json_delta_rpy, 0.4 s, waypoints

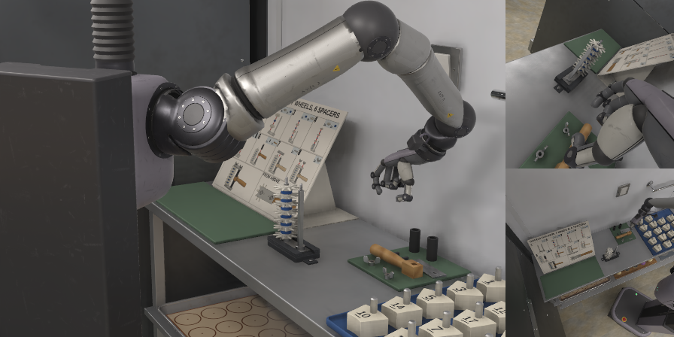R 409 -352 164, -19 14 -97, 50 87 3, 26, tips 13 13 91, 13 67 92, 6 37 62, -8 33 55. Base. Camera -939 -747 593, 86 44 -26, 45 -89 0

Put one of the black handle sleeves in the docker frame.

{"arm": {"position": {"x": -0.6, "y": -0.8, "z": -0.7}, "rotation": {"roll": 0.1, "pitch": 0.0, "yaw": 0.0}, "grip": 0.97, "thumb": {"thumb_x": 0.5, "thumb_y": -22.3, "thumb_z": 12.7}, "index": {"index_x": 5.0, "index_y": 20.8, "index_z": 12.7}, "middle": {"middle_x": -1.0, "middle_y": 47.0, "middle_z": 42.4}, "ring": {"ring_x": 0.0, "ring_y": 0.0, "ring_z": 0.1}}}
